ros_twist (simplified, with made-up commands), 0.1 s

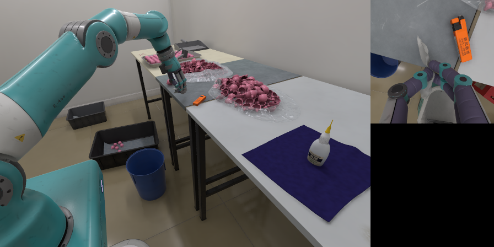R 509 363 795, 29 -4 -96, 35 -92 15, 0, tips 0 -4 122, 10 2 124, -10 2 123. Camera 277 -259 1059, 30 78 -54, 91 -40 -7

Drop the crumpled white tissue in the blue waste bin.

twist: {linear: {x: -0.001, y: 0.001, z: 0.000}, angular: {x: 0.00, y: 0.00, z: 0.00}}
gripper: {position: 0.000}
thumb: {thumb_x: 0.000, thumb_y: 0.000, thumb_z: 0.000}
index: {index_x: 0.000, index_y: 0.000, index_z: 0.000}
middle: {middle_x: 0.000, middle_y: 0.000, middle_z: 0.000}
